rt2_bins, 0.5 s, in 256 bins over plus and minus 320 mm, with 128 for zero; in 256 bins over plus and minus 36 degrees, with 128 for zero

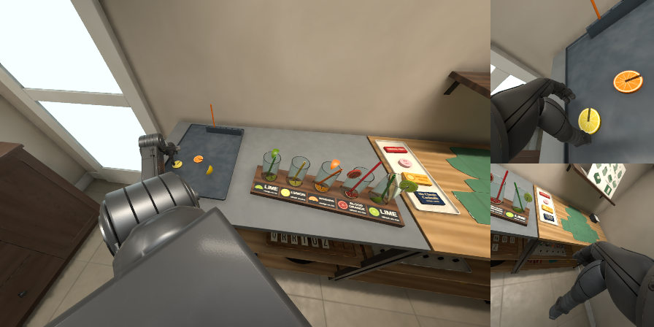R 387 -390 1210, 0 0 -100, 100 0 0, 81, tips 13 -10 103, 18 89 104, 3 90 105, -11 90 102, -24 88 86. L 192 699 918, 0 0 -100, -47 -88 0, 63, tips 13 -1 105, 20 -76 106, 6 -77 105, -8 -34 55, -18 -33 50. Base. Head 50 48. Camera 102 60 1486, 43 51 -74, 76 -64 0

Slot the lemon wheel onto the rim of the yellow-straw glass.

0 128 128 128 128 128 128 0 128 128 128 128 128 128 128 128 128 128 128 128 128 128 128 128 127 118 129 130 124 56 128 128 128 128 128 128 128 128 128 128 128 128 128 128 128 128 128 128 128 128
